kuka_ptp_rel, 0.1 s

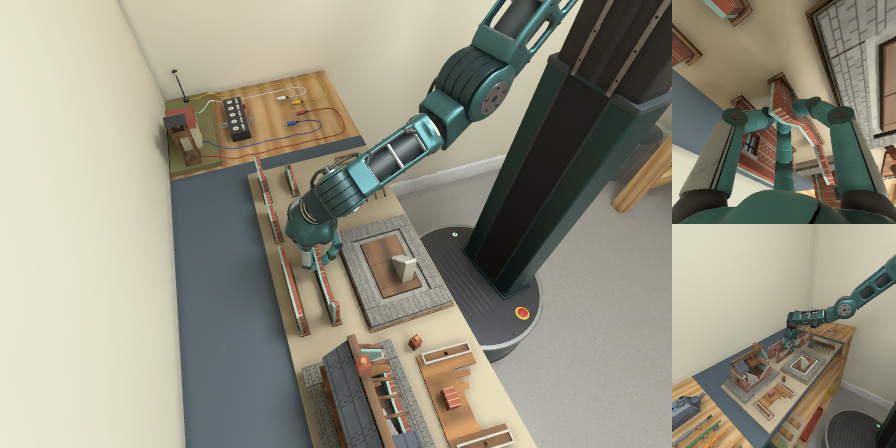R joints -7 34 43 -37 -65 -90, 595 14 47, 10 10 -99, -37 93 6, 5, tips 0 -7 149, 17 10 152, -5 3 151. Torso joints 799. Base. Camera 707 403 705, -24 -55 -80, -90 44 -4

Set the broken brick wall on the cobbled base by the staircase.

PTP_REL {A1 -0.02, A2 -0.51, A3 2.50, A4 0.47, A5 -1.62, A6 -1.26}
GRIP(16.7)
